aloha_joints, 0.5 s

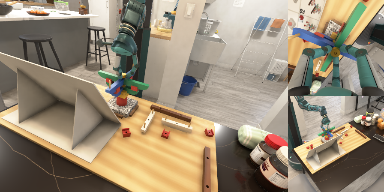R joints 4 19 83 -17 -65 -155, 544 -62 189, -1 0 -100, -89 46 1, 26, tips 0 -22 152, 18 10 152, -18 10 152. Torso joints 831. Base. Camera 1105 -48 444, -83 13 -54, 8 99 12
[0.072, 0.324, 1.446, -0.288, -1.143, -2.698, 0.18, 0.000, -0.022, 0.152, 0.018, 0.010, 0.152, -0.018, 0.010, 0.152, 0.831, 0.000, 0.000, 0.000]

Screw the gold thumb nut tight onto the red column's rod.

[0.103, 0.306, 1.472, -0.153, -1.096, -2.914, 0.17, 0.000, -0.020, 0.151, 0.017, 0.009, 0.151, -0.018, 0.010, 0.152, 0.831, 0.000, 0.000, 0.000]
